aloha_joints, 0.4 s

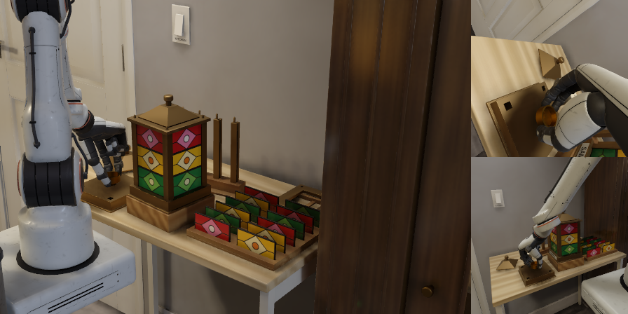R joints -51 4 138 -93 28 82, 423 304 61, 19 -23 -96, 82 57 3, 38, tips 21 37 176, 34 95 178, 8 97 177, -14 60 79, -31 59 72. Torso joints 477. Base. Camera -649 -1172 850, 68 63 -38, 69 -73 1
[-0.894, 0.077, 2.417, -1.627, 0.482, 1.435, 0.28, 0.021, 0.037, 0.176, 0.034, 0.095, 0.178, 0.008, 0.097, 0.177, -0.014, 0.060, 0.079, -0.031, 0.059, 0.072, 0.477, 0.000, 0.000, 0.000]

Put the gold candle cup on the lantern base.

[-0.954, 0.134, 2.343, -1.479, 0.678, 1.405, 0.18, 0.024, 0.067, 0.167, 0.032, 0.081, 0.174, 0.008, 0.083, 0.172, -0.014, 0.060, 0.079, -0.031, 0.059, 0.072, 0.477, 0.000, 0.000, 0.000]
